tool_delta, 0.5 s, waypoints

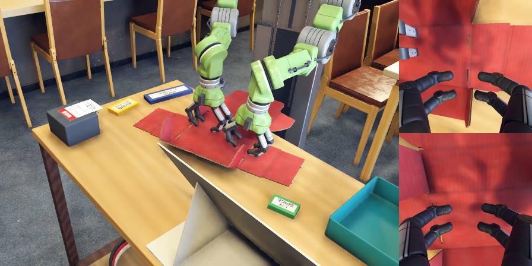R 51 649 1005, 2 100 0, 84 -2 -54, 49, tips 18 -30 132, 18 35 134, -18 29 132, -18 -32 132. L 152 622 861, -10 98 16, 85 17 -50, 39, tips 18 28 131, 18 -28 130, -18 -24 129, -18 24 129. Base. Camera 672, 2 56 83, 100 -4 0

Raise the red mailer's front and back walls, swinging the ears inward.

R524462423487506498491t500501499i500493497m500499499r500504498 L517420474482491501497t500499500i500502500m500497501r500503501 B500500500
